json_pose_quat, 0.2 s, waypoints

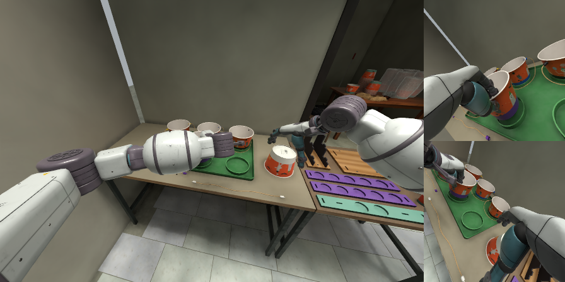R 692 -311 1028, -1 -1 -100, 94 34 -1, 119, tips 21 -27 144, 30 142 146, 6 143 147. L 805 28 957, 33 17 -93, -84 -40 -37, 0, tips 22 -50 153, 34 -68 155, 9 -67 154. Base. Head 0 35. Camera 221 -1 1417, 82 0 -57, 0 -100 0
{"right": {"position": [0.692, -0.311, 1.028], "rotation": [0.002, -0.575, -0.818, 0.006], "gripper": 0.119, "thumb": [0.021, -0.027, 0.144], "index": [0.030, 0.142, 0.146], "middle": [0.006, 0.143, 0.147]}, "left": {"position": [0.805, 0.028, 0.957], "rotation": [0.162, -0.832, 0.521, -0.099], "gripper": 0.000, "thumb": [0.022, -0.050, 0.153], "index": [0.034, -0.068, 0.155], "middle": [0.009, -0.067, 0.154]}, "base": [0.000, 0.000, 0.000], "head": [0.002, 0.610]}

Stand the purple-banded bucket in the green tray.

{"right": {"position": [0.692, -0.313, 1.026], "rotation": [-0.001, -0.576, -0.818, 0.004], "thumb": [0.022, -0.027, 0.144], "index": [0.030, 0.143, 0.146]}, "left": {"position": [0.806, 0.028, 0.954], "rotation": [0.161, -0.832, 0.522, -0.100], "gripper": 0.001, "thumb": [0.022, -0.054, 0.152], "index": [0.033, -0.065, 0.154], "middle": [0.008, -0.064, 0.152]}}
